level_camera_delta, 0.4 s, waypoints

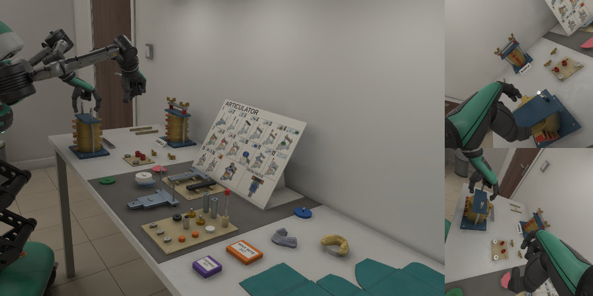R -315 250 1230, -1 100 1, -2 -1 100, 26, tips 17 18 107, 16 76 107, 6 44 74, -10 40 66, -22 39 59. L -542 325 1424, -2 100 4, -81 0 -59, 64, tips 15 -7 124, 24 -86 125, 6 -86 126, -10 -41 60, -21 -39 55. Base. Camera 513, 2 31 95, 100 -6 0

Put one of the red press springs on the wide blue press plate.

R500500500500500500501t500501500i500500500m500500500l500500499 L501464500500500500499t500500500i500499500m500500500r500501506l500500504 B500500500
